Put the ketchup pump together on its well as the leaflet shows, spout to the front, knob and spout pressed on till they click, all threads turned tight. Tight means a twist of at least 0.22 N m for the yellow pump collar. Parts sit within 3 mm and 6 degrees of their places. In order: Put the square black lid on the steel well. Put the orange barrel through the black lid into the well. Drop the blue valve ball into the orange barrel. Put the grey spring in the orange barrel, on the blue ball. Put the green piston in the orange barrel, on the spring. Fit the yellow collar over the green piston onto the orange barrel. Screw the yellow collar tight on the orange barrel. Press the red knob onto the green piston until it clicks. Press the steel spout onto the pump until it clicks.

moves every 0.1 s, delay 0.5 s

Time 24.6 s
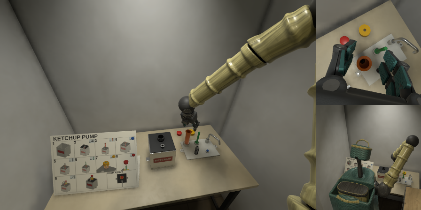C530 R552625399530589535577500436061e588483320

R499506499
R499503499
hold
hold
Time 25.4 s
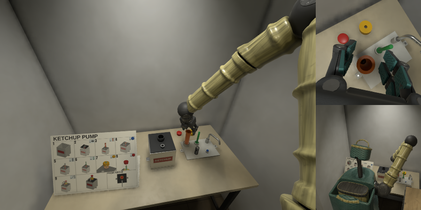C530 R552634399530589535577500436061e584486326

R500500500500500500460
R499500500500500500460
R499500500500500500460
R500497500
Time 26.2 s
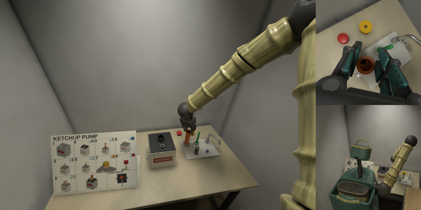C530 R552634399530589535577500436038e584486326

R483451493500484500500
R477455490500482500500
R471461489500481500500
R467467488500481500500
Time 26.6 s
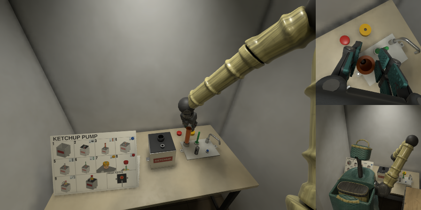C530 R551624398529589536578500437038e587483321

R465473486500481500500
R463477485499481500500
R461479484499481500500
R458482483500481501500
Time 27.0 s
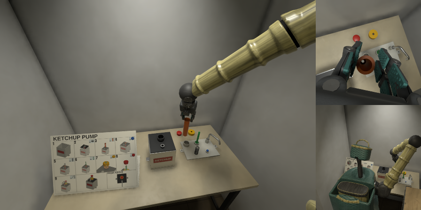C530 R543603395519589542591500459038e596476306

R455487482500482501500
R455491482500483501500
R461497485500487500500
R471502488499491501500
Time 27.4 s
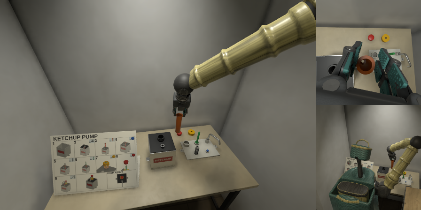C530 R527591389507589546599499487038e600474299

R482505493499495501500
R492505497
R497504499500499500500
R499502499500499500500
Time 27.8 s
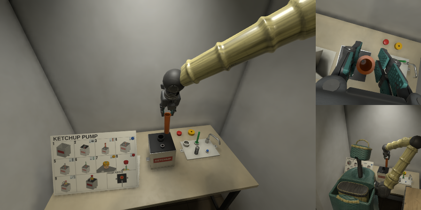C530 R509586382494589546599499513038e600473299

hold
R500501500
hold
hold
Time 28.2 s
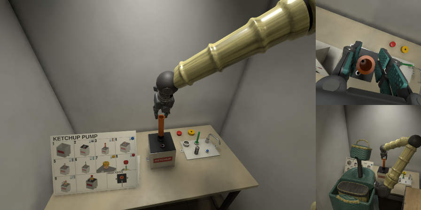C530 R502588379491589545598500520038e596473301

R500503500
R500506500
R500507500
R499507500
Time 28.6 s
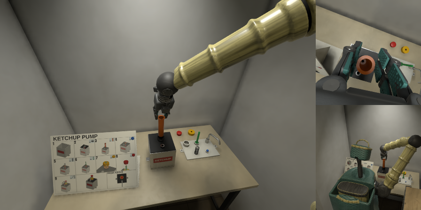C530 R502588379491589545598500520038e596474302

hold
R500502500
R500502500
hold
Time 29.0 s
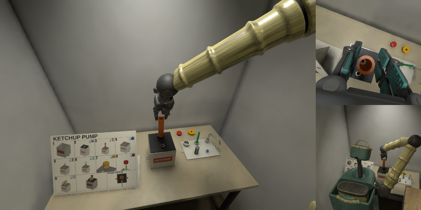C530 R502590379491589545598500520038e595474303

R500502500
R500502499
hold
R500500500
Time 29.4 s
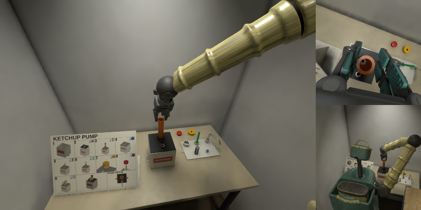C530 R502592379491589545598500520038e594474304

hold
hold
R499508500
R499519500
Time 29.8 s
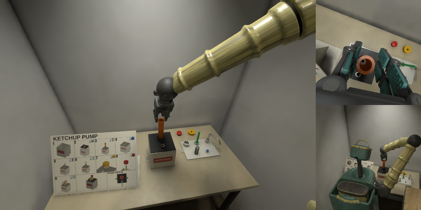C530 R502593379491589545598500520038e594474304

R499530500
R499537500
R500541500
R500542499
R500532499
R499520500
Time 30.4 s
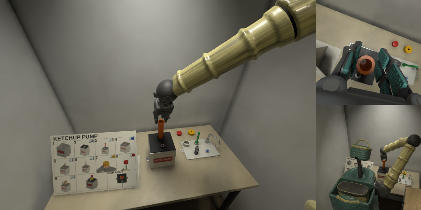C530 R502597379491589545598500520038e592474306

R499510500
R500505499
R500503500
R500502500
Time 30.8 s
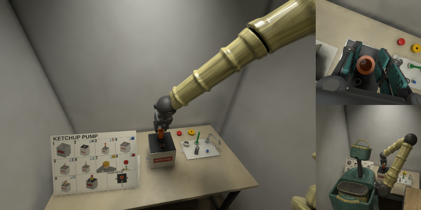C530 R502614379491589545598500520038e583478316

hold
hold
R500500500500500500519
hold
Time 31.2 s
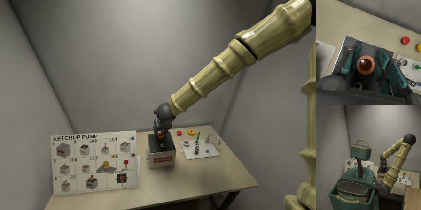C530 R502621379491589545598500520038e581480320

hold
hold
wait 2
R501494499
R503483497500502500500
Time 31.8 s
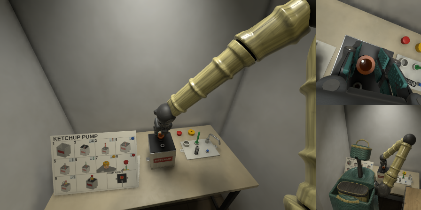C530 R502621379491589545598500520038e581481321

R513480496501505500500e509487480
R527489497501508500500e516492482
R540501500501512500500e521499488
R547511503501516500500e521504495
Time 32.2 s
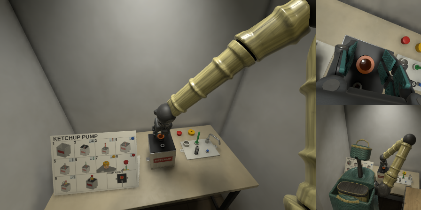C530 R502621379491589545598500520057e581481321

R548517503501517500500e518507500
R546519502501518500500
R544520502501519499500
R542521503501519499500
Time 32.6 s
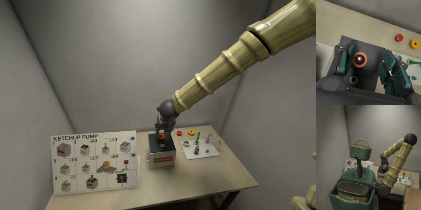C530 R508615378494588546599500513058e586477314

R540521503502519499500
R539520503502519499500
R539521502501519499500
R540522503501519499500
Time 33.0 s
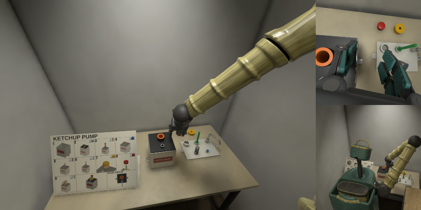C530 R529621379505588548599501488058e595480312

R541523503501518498500
R542524503501518498500
R542524503501518499500
R542524503501517499500
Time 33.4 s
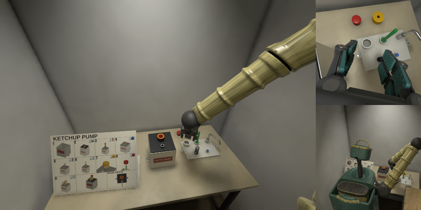C530 R547630380519587546592501461057e601486316

R537522502501513499500e509516510
R528517502501509499500e506512507
R518511501500506499500e505509505
R511506500500503499500
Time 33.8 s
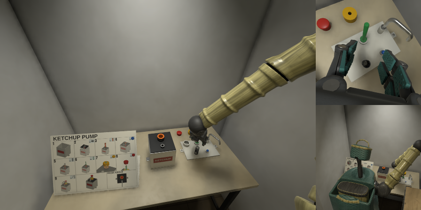C530 R565640381532586540578500437058e606493321

R505502501
R502501500500501500500
R500501500
R500500500
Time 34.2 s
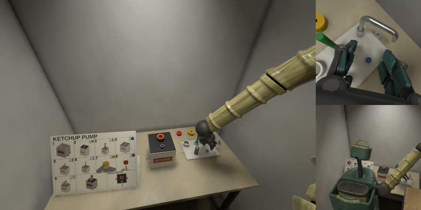C530 R581650382540585534563501422058e612500325

hold
hold
hold
hold
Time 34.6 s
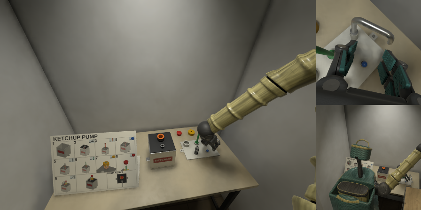C530 R584652382542585532561500420058e613502325

R499511500500500499478
R499521499
R499521500
R500513500
R500506499
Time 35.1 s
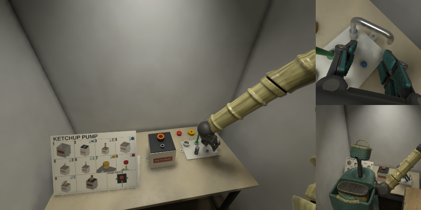C530 R584652382542585532560500420058e613502325

R499503499
R499502500
hold
hold
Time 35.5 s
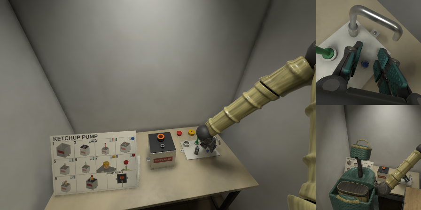C531 R584659382543585532560499420036e612507330

hold
hold
R500499500500500500476
hold
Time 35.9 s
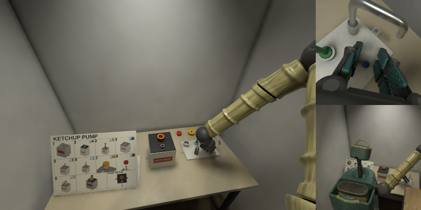C530 R584661382543585532560500420035e612509332

hold
hold
R499498500
R497486499501499500500
R492472499501497500500
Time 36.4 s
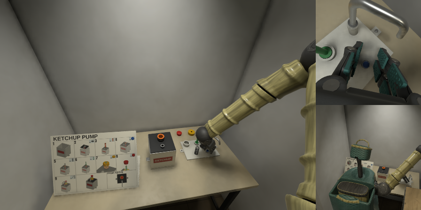C530 R584661382543585532560500420035e612509332

R480464498500495500500
R467462498499493500500
R459465498499491500500
R456468497500490500500e474475490
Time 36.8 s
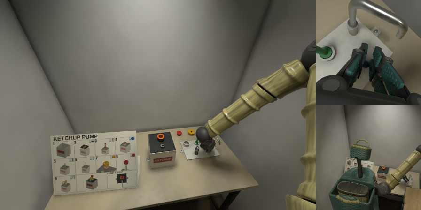C530 R584661382543585532560500420015e612508331

R454471497500490500500e473477492
R452473497500489500500
R451474498500488500500
R451476497500488500500
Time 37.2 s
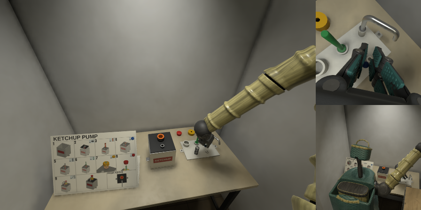C530 R576647382540585535566500425015e609498324

R450477497500488500500
R449478498500488501500
R449480497500489501500
R450481497500490500500
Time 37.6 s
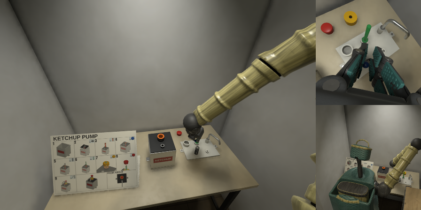C530 R556633381534584541577500436015e598488321

R450483498500490500500
R452486498500491501500
R461491498500494501500
R472496498500496501500
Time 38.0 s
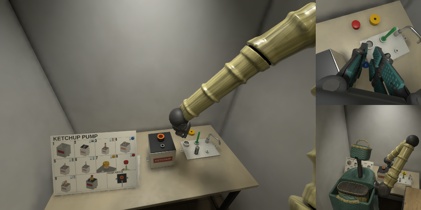C530 R534623380527584547587500451015e587481319

R483500499
R491502500500498500500
R496502500
R499502500
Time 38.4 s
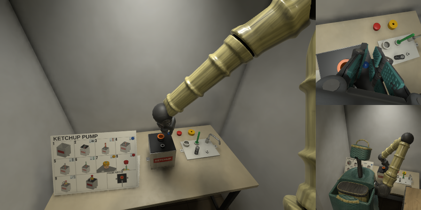C530 R512616379520584550593500464015e575477318

R500501500
hold
hold
R500502500
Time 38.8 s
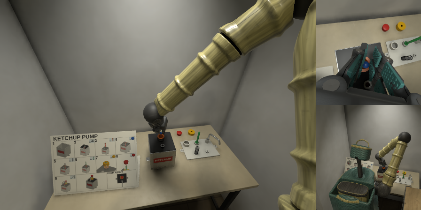C530 R504615378517584551595500468015e570477320

R500505500
R500507500
R500506500
R500506500
R500506500
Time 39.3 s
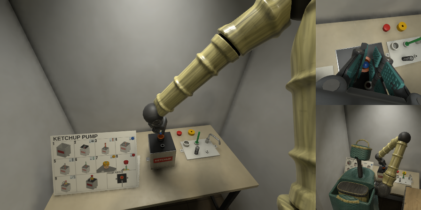C530 R503616378517584551595500469015e569478320

hold
hold
hold
hold
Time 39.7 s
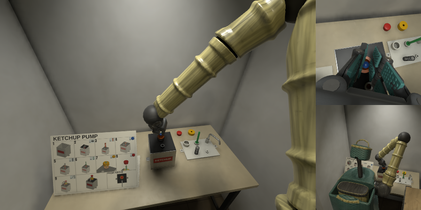C530 R503618378517584551595500469015e568479322

hold
R499500500500500500529
hold
R500500500
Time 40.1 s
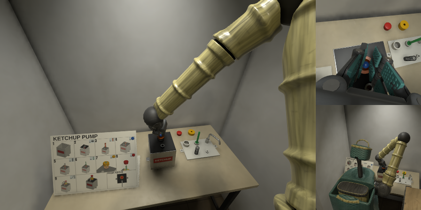C530 R503620379517584551595500469015e568480323

hold
hold
hold
hold
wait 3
